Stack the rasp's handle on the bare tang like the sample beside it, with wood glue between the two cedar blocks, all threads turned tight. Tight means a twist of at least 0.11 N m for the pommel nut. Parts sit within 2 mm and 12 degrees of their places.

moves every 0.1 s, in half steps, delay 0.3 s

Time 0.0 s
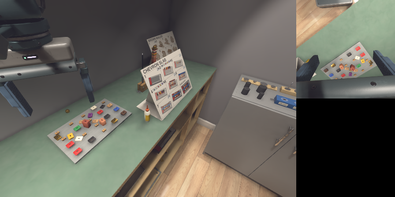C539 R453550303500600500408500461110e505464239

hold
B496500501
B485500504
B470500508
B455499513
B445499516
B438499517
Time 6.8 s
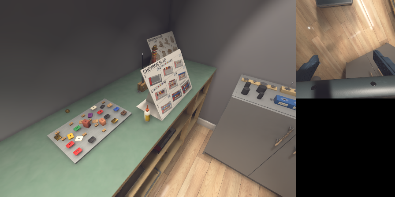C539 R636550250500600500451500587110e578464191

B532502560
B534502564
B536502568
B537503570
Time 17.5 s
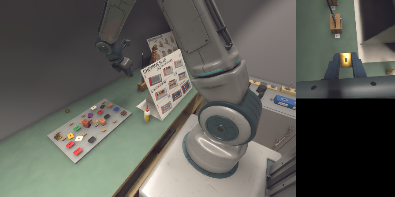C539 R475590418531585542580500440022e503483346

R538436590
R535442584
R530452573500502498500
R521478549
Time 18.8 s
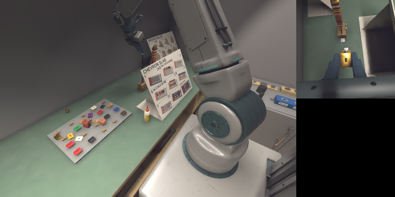C539 R488570451533585542579500439022e513485359

R507508509
R503510505
R500512500
R500514500
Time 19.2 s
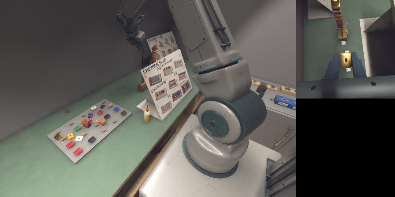C539 R490572455533585542579500439022e513487362

R500516500
R500518500
R500512500
hold
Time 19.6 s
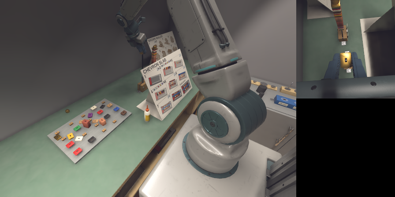C539 R490574456533585542579500439022e513488362

hold
hold
hold
R500518500
R500538500
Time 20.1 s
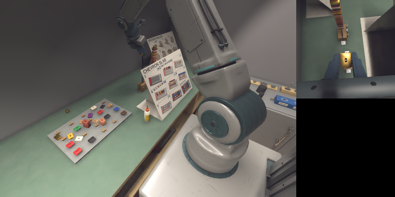C539 R490576456533585542579500439022e512489363

R500566500
R500582500
R500592500
R500594500
R500586500
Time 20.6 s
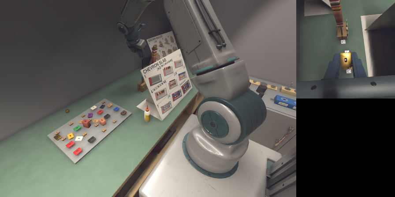C539 R490583456533585542579500439022e511491365

R500576500500498502500
R500558500
R500540500
R500522500
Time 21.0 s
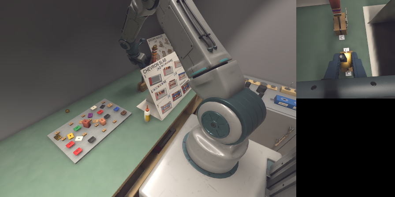C539 R490602456533585542579500439022e505499370

R500514500
R500510500
R498508500
R500504500
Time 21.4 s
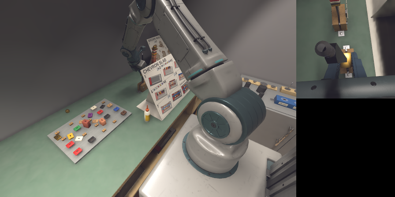C539 R490611456532585542579500439022e503504372

hold
R500504500500500500500
hold
hold
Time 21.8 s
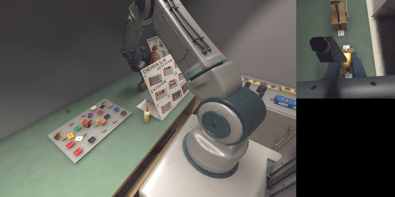C539 R490613456532585542579500439022e502505373

R500500500
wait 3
R500500500500500500510
R500500500500500500509
hold
R491496491
R481490477
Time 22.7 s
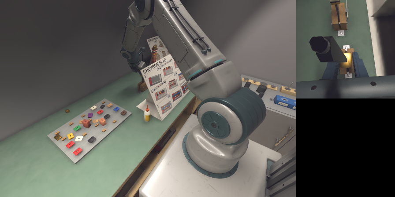C539 R490613456532585542579500439032e502505372

R466486453
R453484433
R443490415
R440498409
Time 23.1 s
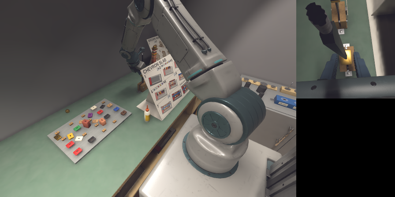C539 R489612454532585542579500439031e502504371

R440508407500498500500
R440514407
R443518405498498500500
R443518405498498500500
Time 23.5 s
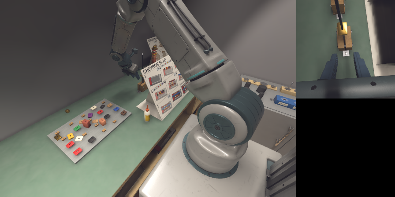C539 R478610438532585542579500439031e496499361

R442518407500498500500
R442518407500498500500
R443520405
R443520405500498500500
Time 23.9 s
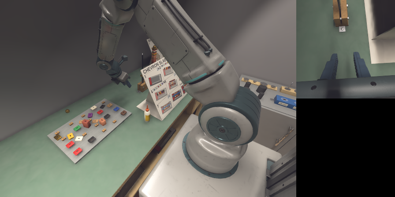C539 R465613416531585543581500441031e487497349

R442520407500498500500
R444524409
R452534423500498500500
R461544436
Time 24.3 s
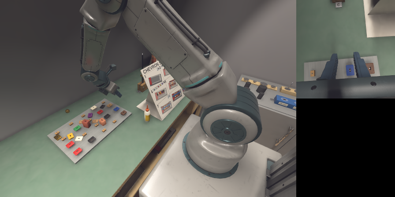C539 R455617399531585543581500442031e482498342

R475546460
R488542482
R499526496
R500512500
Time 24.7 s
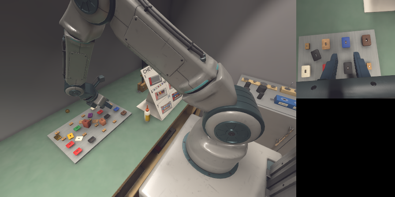C539 R444625382530585544582500443031e473505333

R500500500
hold
hold
hold
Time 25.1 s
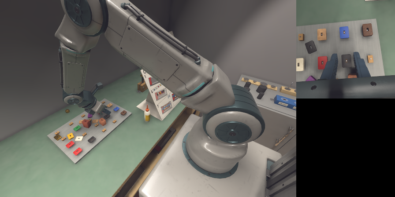C539 R444629380530585544582500443031e471507333

R500514500
R500526500
R500530500
R500524500
R500516500
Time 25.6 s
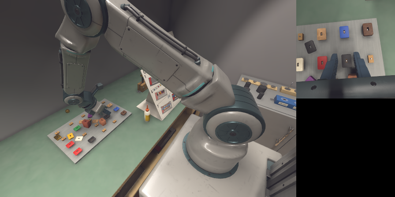C539 R444631380530585544582500443031e471508334

R500512500
hold
hold
hold
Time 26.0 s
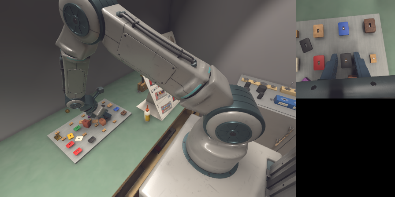C539 R444635380530585544582500443031e469511334

R500500500498500500484
hold
hold
hold
hold
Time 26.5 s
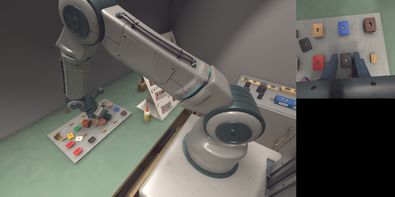C539 R444636380530585544582500443022e468512334

R500500500500500500490
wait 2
R502482502
R503460505
R512432518
R522418533
R535416553
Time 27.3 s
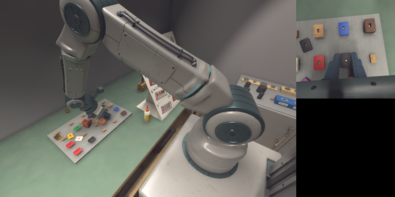C539 R444634381530585543582500443022e469511334

R543422569
R550428578500502500500
R551432582
R553436582
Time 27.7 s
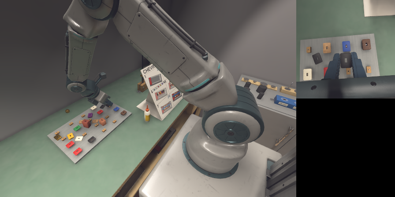C539 R450616390530585543582500443022e480498338

R551436582500502498500
R551436582
R551434582500502500500
R551436582500502500500
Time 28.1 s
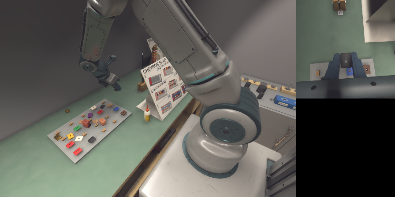C539 R460602407531585543581500442022e491490344

R551434582502502500500
R551436582502502500500
R551436582500502500500
R553436582
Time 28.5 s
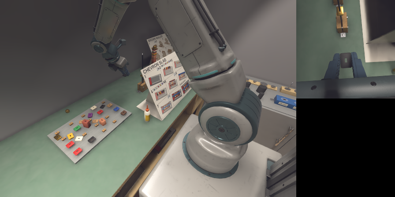C539 R470589424531585542581500441022e501486349

R549438582500502500500
R546442573
R539454564
R528480544
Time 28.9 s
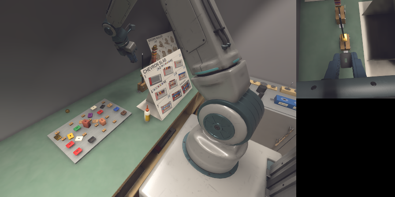C539 R479578439532585542580500440022e507485353

R516504527
hold
R502504502
hold
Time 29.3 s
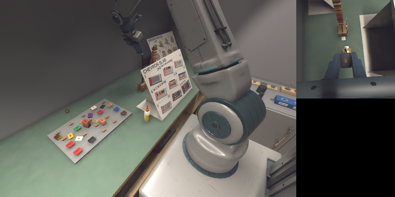C539 R486571450532585541580500439022e511485358

hold
R509502511
R519502523
R521506525
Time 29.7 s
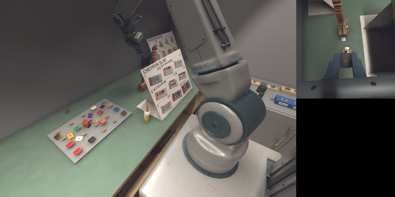C539 R487572451532585542580500439022e511486359

R516508518
R507512509
R504516503
R500518500
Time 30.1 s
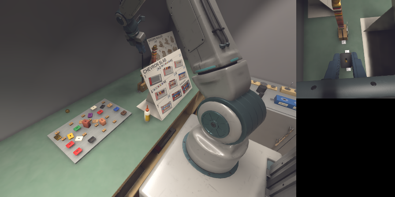C539 R490573455532585542580500439022e512487361

R500518500
R500510500
R500504500
hold
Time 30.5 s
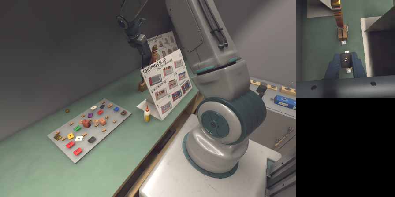C539 R491576456532585542580500439022e512489362

hold
R500518500
R500538500
R500566500
R500582500
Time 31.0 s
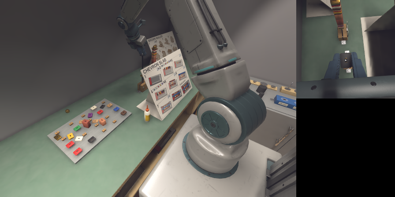C539 R491577456532585542580500439022e511489362

R500592500
R500592500
R500584500
R500572500
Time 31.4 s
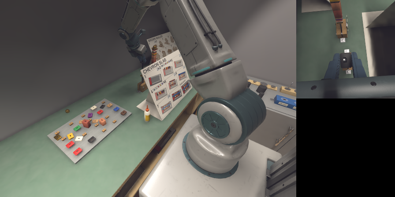C539 R491591456532585542579500439022e508493365

R500554500
R500536500
R500522500
R500514500
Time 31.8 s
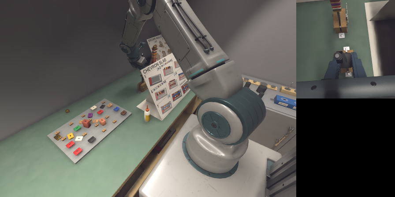C539 R491608456532585542580500439022e503502371

hold
hold
R500502500500500500510
R500502500500500500509
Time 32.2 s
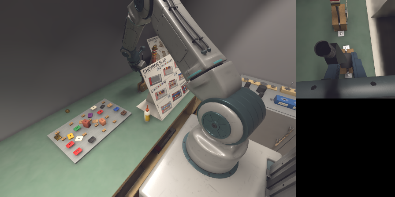C539 R491611456532585542579500439022e502504371

hold
hold
hold
R491494491
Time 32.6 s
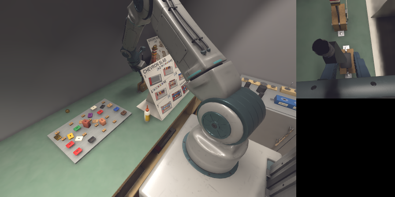C539 R491612456532585542579500439031e501504371

R481488477
R462482456
R442482439
R423490429
R416502425500498500500
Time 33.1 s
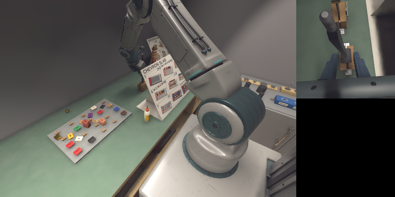C539 R487609451532585542580500439031e500502368

R412512425
R409516429
R409520431500498500500
R409522431
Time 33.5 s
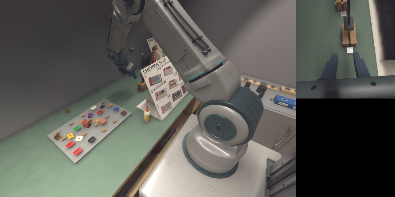C539 R471609436531585542580500440031e492500360

R409520431
R409520431500498500500
R409522431
R409522431500498500500
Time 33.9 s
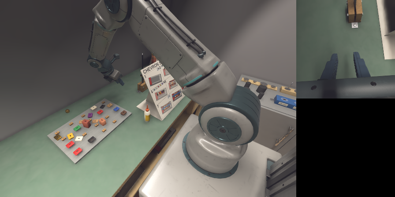C539 R452613422531585543581500441031e483505353

R409522431500498500500
R411524431
R424534441500498500500
R438544453
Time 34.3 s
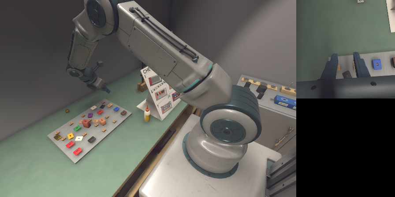C539 R433617408531585543581500442031e473512346

R462548470
R480544485
R494528497
R498512500
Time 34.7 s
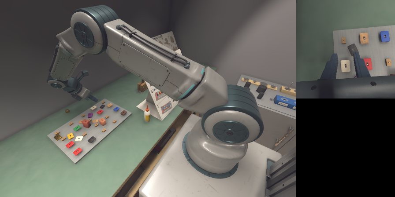C539 R421626397531585543582500443031e466523342

hold
hold
R500512500
R500526500
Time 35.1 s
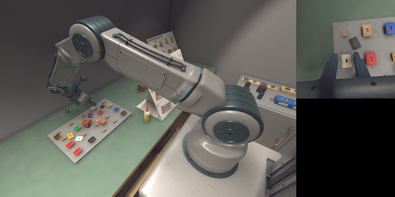C539 R420629397531585543582500443031e465526342

R500530498
R500524498
R500516500
R500510500
R500506500
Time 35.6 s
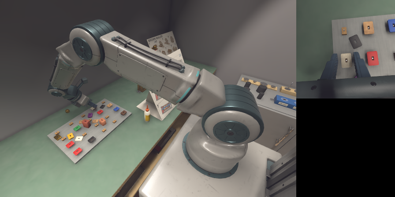C539 R420633397531585543582500443031e464528342

R502502500
hold
R500500500500498500485
R500500500
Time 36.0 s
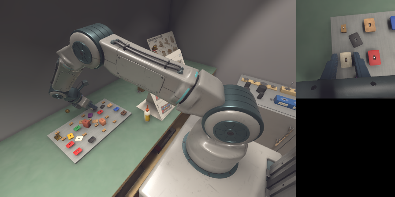C539 R420636397531585543582500443031e463530342

hold
hold
hold
R500500500500502500490
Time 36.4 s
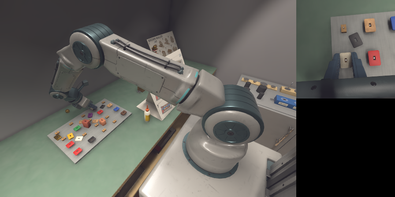C539 R420636397530585544582500443022e463530342

hold
hold
R502480500
R504458503
R518430515
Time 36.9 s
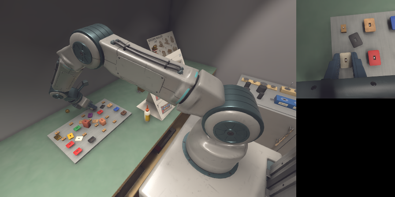C539 R420636397531585544582500443022e463530342

R535418527
R554414544
R567420552
R574428559500502500500
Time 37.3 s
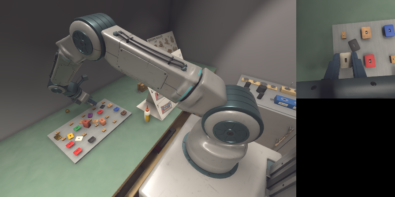C539 R423624399530585544582500443022e467520343

R578434562
R580436564
R580436564500502500500
R578436562
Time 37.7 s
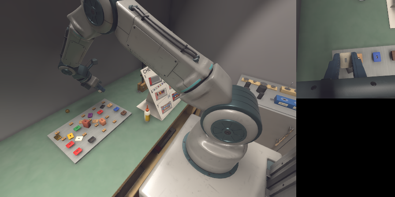C539 R437609411530585544582500442022e478506347

R578436562500504498500
R578436562
R580436562
R580434562500502500500
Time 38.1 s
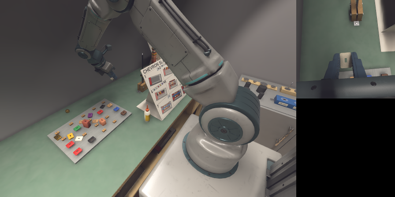C539 R453596424531585543581500441022e489496351

R578434563
R578436563
R576438561
R571442556500502500500
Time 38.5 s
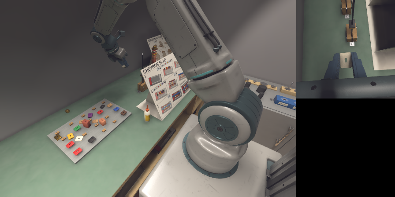C539 R469582437532585543580500440022e500489354

R562454549
R544480534
R525502520
R509510507
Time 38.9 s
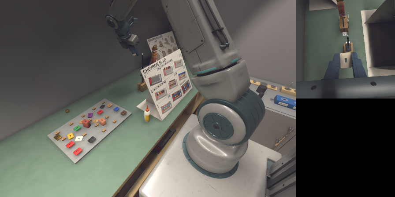C539 R484571448532585542580500439022e509486357

hold
hold
hold
R509502511
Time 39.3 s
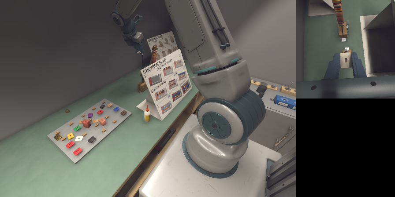C539 R487571451532585542580500439022e510486358

R517502523
R521506525
R516508518
R509512509
R501516504
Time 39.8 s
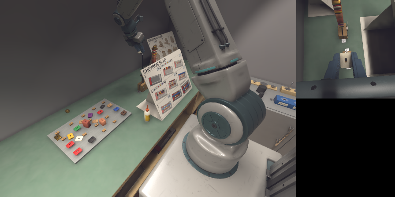C539 R489572454532585542579500439022e511487360

R500518500
R500518498
R500510500
hold
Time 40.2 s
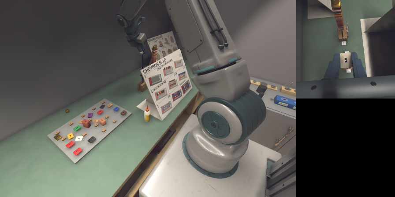C539 R491575456532585542579500439022e511488361

hold
R498506500
R498504500
R496504499
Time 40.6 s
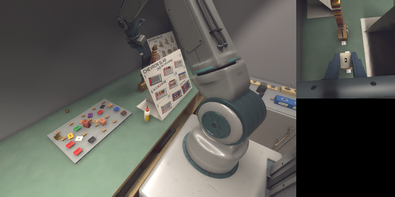C539 R491576456532585543579500439022e511488361

hold
R498506500
R502504500
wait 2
R500500500
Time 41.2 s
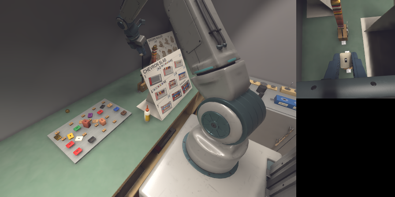C539 R490576456532585542579500439022e510489362

hold
R500502500
R500516500
R500536500
R500562500
R500580500
